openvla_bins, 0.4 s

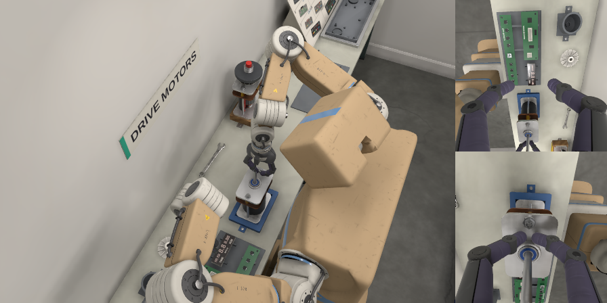R 106 67 1398, 4 56 83, 90 34 -27, 6, tips 0 -14 144, 0 8 143. L -73 244 1132, 4 56 83, -90 -35 27, 46, tips 0 31 146, 0 -31 146. Base. Camera 1388, -4 -56 -83

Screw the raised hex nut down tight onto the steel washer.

128 127 129 127 109 100 45 128 128 128 128 128 128 128 128 128 128 128 128 93 128 128 128 128 128 128 128 128 128
